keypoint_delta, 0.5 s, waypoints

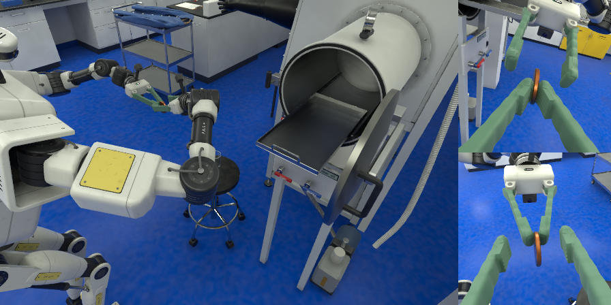R -243 602 1005, -67 40 62, 65 -7 76, 66. L -271 623 1032, 76 17 -63, -62 -9 -78, 5. Camera 1788, 2 65 76, 100 -3 0

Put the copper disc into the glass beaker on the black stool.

R501501499528492535470499466 L499500500503503503498496496
